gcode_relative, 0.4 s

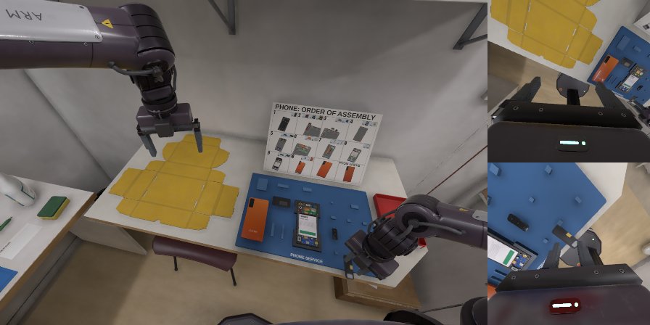R 266 -366 53, -1 3 -100, -91 -43 0, 33. L 536 111 339, 0 0 -100, 0 -100 0, 110. Base. Camera 134 -13 703, 67 -9 -74, -13 -99 0

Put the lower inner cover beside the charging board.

T1 G91 G1 X-12.8 Y5.0 Z-6.2 A-0.9 B-0.3 C34.9 S33.0
